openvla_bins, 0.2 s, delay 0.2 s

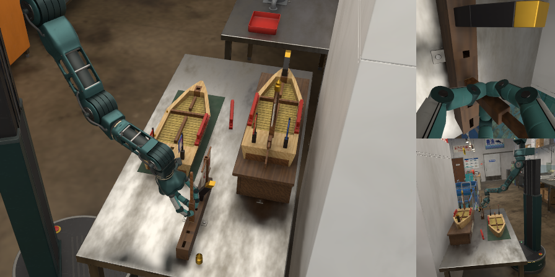R -51 217 1600, 55 72 42, 58 3 -81, 8, tips 0 -6 150, 6 3 150, -22 13 152. Base. Camera 1294, 2 -77 -64

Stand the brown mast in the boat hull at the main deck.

129 118 120 128 128 128 49 128 128 128 128 128 128 127 127 129 128 128 128
